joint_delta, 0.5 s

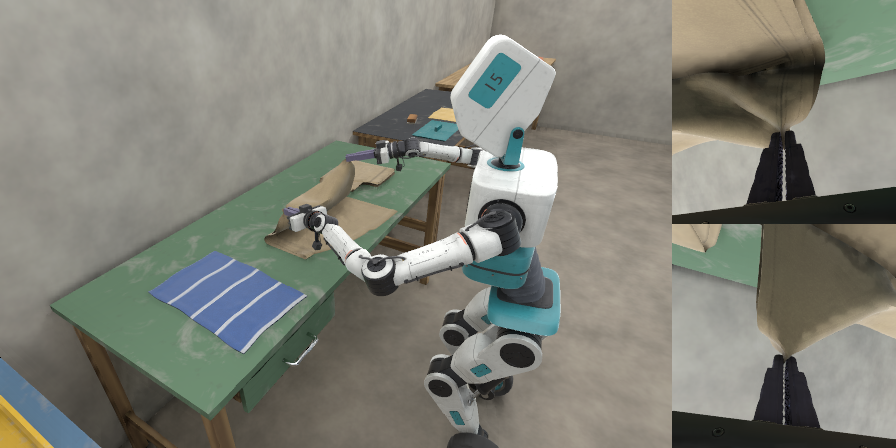R joints 46 60 -41 107 -146 34 -142, 671 -279 1023, 94 26 -21, -26 96 -1, 4. L joints 67 33 -73 76 -142 17 -146, 758 83 943, 83 -50 -25, 51 86 0, 5. Torso joints 291. Base. Camera 56 1187 1681, 36 -77 -52, -91 -41 -2

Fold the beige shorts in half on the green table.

R290529617590392442560501 L430536543564437487516495
